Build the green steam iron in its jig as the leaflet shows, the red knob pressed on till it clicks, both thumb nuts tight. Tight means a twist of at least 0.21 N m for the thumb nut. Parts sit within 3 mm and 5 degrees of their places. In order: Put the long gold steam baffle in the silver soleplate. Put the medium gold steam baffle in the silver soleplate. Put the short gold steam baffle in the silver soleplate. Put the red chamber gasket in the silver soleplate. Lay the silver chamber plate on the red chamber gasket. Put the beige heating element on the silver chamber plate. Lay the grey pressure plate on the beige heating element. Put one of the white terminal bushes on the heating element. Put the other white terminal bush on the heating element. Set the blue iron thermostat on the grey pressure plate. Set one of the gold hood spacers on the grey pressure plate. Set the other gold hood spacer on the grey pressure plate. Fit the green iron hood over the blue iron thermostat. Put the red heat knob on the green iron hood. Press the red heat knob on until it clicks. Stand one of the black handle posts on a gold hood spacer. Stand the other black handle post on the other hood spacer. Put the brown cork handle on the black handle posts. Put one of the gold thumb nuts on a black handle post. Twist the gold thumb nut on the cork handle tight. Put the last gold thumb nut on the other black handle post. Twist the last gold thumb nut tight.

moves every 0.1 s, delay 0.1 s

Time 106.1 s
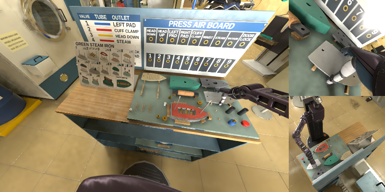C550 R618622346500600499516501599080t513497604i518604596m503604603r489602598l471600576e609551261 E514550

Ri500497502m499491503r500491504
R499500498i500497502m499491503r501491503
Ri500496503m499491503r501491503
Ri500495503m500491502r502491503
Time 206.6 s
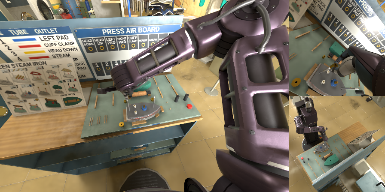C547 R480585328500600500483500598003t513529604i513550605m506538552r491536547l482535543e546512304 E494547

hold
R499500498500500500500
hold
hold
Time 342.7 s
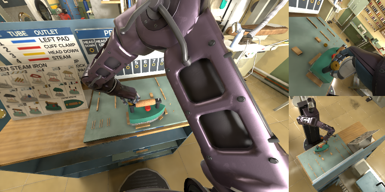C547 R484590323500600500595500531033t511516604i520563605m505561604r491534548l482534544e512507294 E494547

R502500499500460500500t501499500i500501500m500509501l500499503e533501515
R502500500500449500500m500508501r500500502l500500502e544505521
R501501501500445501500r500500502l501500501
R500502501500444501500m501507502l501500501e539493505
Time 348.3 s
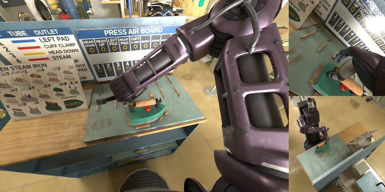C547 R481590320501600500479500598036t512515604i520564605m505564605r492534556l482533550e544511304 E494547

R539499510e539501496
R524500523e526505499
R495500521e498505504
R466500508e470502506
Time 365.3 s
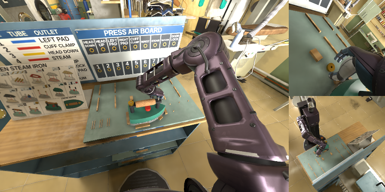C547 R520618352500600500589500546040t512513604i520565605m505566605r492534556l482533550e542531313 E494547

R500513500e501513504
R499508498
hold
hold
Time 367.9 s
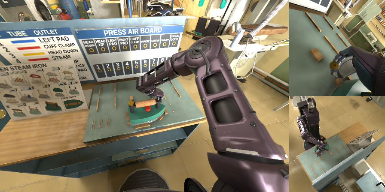C547 R520615352500600500589500546020t513523604i520556605m505554605r492534551l482533545e544528312 E494547

R499445497500497500500e504459482
R499450492500491500500t501514496i499492498m500493497r500501498e506459479
R499462489500482500500t501513497i499493498m500494498l500501499
R499476488500472500500t501515495i499492497m500493497
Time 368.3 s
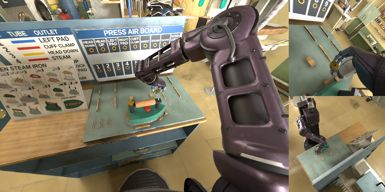C547 R520595350500600500585500552020t513523604i520556605m505554605r492534548l482534544e547513304 E494547

R499485488500466500500t501517495i499491497m500492497r500501499l500501499
R499489486500463499500t501519493i499490497m500491496e536492486
R499490485500462499500e541499487
R498491485499462500500r499501499e547507489
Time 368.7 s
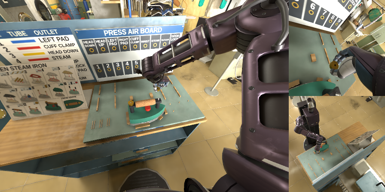C547 R520589345501600500553499585019t513523604i520556605m505554605r492535547l482535543e561509299 E494547

R499491484499463500500e552518490
R499491484500463500500e554528490
R499492485500463500500e550528487
R499491485500462501500e542520483
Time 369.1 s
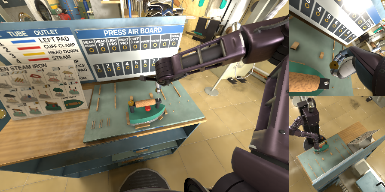C547 R519586340501600500505500600019t513523604i520556605m505554605r491536547l482535543e580517295 E494547

R499491485500462500500e536518482
R498491484500462500500e533519482
R499492485500463500500
R499492486499465500500
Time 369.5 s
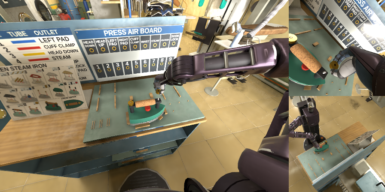C547 R519582334500600500455500589019t513523604i520556605m505554605r491536547l482535543e592524288 E494547

R499495489500471500500
R498501492500481500500
R499505495500491500500t502515496i498491498m499493497
R499504498t502512497i498493498m499494498
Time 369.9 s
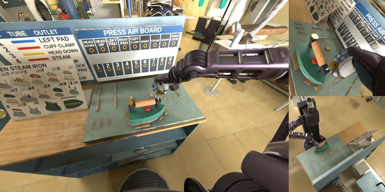C547 R519582330500600500428500569019t513523604i520556605m505554605r491536547l482535543e596527286 E494547

hold
R499500499
Rm500495498
hold
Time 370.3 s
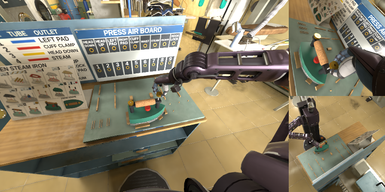C547 R519582330500600500427500568020t513522604i519556605m504554604r491536547l482535543e596527286 E494547

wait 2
R499503500t500513496
R499507500500499500500
R499509500
R499508500
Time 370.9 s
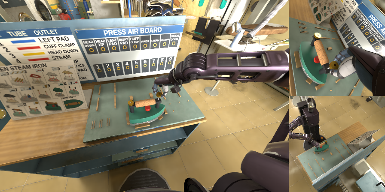C547 R519584330500600500427500568019t513523604i519556605m504554605r491536547l482535543e596529287 E494547

R499505500
hold
R498500499
hold
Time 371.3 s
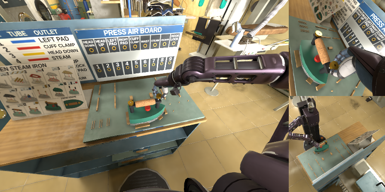C547 R519586330500600500426500568019t513523604i519556605m504554605r491536547l482535543e596529287 E494547

hold
Rt499513497
hold
hold
R499503499
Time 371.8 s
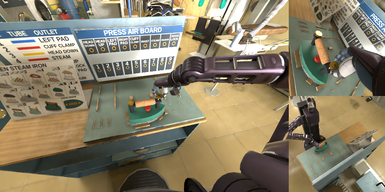C547 R519586330500600500426500568020t512523604i519556605m504554605r491536547l482535543e596529287 E494547

R499506499
R499505499
hold
hold
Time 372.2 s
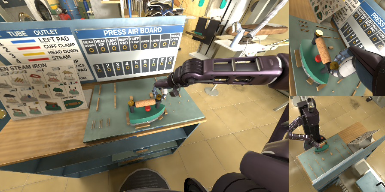C547 R519588330500600500426500568020t511523604i519556605m504554605r491536547l482535543e596530287 E494547

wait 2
R499502499
R499504499
R499504499
R499503500500503500500t502513496i500493498
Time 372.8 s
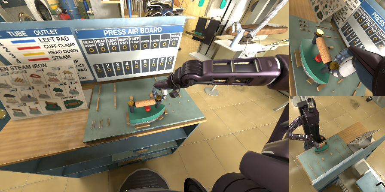C547 R519589330500600500426500568020t511523604i519556605m504554605r491536547l482535543e596530288 E494547

R499502499499519500500e499508505
R498501498499538500500e492508512
R498500499500552500500t502514496m500494498
R497500499501558500500t503516495i498491497m500492497e464478524
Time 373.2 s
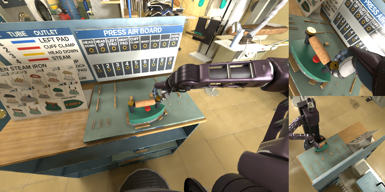C547 R519590330500600499460501592019t511523604i520556605m505555605r491536547l482535543e593532292 E494547

R497500499501561499500t504518494m500491496e445458525
R497500499501563499500t504519494i498490497e430444519
R498500499500563499500m500491497e420443510
R498499499500563499500t505519494e416447500
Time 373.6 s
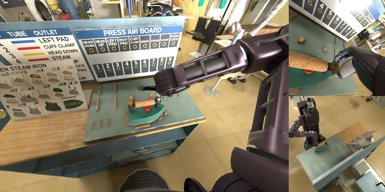C547 R519590330499600499540501592019t510523604i520555604m505554604r491536547l482535543e568514299 E494547

R498499499500563498500e417458493
R499499500501563499500e430477495
R498499500501548499500
R498499500501526500500
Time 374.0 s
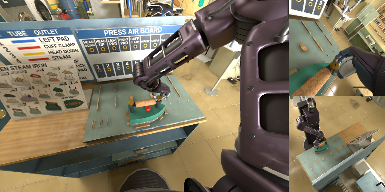C547 R519590330500600500593500537019t510524604i520556605m505555605r491536547l482535543e544503298 E494547

R499500500500509500500
Rt507518494
hold
Rt505513496i499493498m500493497
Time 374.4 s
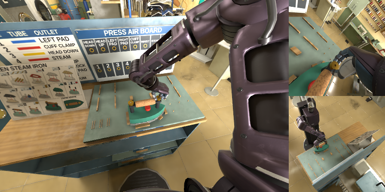C547 R519590330500600500596500529018t510524604i520556605m505555605r491536547l482535543e542504299 E494547

Rt501504499i500498499m500498499
R499501500t499499500i500501500m500501500
Rt500496500i500503500m500503500
Rt500494500i500505500m500506500
Rt502491501i500507500m500508500r500500501l500499501
Rt503489501i500504500m500506500r500498505l501498504
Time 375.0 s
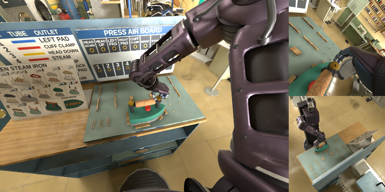C547 R519590330500600500596500529026t509522603i520561605m505561605r491536547l482535543e542504299 E494547

Rt504488502r500499504l500499503
Rt505488502r500499506l500499505
R497500500t505487502
R496500500t505487502i500501501r500499503l501499503
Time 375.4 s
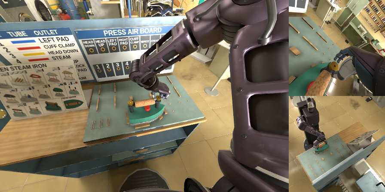C547 R519590330500600500596500529031t511520603i520563605m505564605r491534554l482533548e542504299 E494547

R496499500t505486502
R496499500500495500500t506486501r500500501
R496500500500477500500t506485501e509494494
R498502500500459500500t505488501e519491491
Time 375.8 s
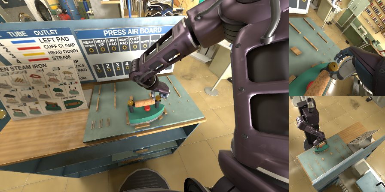C547 R519589330500600500592500539038t514513605i520564606m505564605r491534555l482533550e544503298 E494547

R499503499500448500500
R499503499499445500500t500493500e544502494
R499501499500444500500t496506499e561518498
R499500499500444500500t496510499e576537500
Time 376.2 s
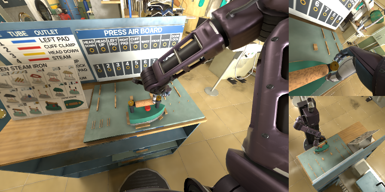C547 R519590330500600499543501590045t516506605i520564606m505564605r491534555l482533550e560503295 E494547

R499501498500445500500e581553498
R500500499501451500500t499505500e572556493
R500499500501468501500t499502500
hold
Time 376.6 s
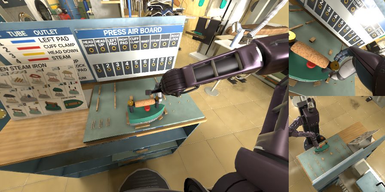C547 R519590330500600500481500598037t513514605i520564606m505564605r491534555l482533550e584521293 E494547

hold
R498500499
hold
hold
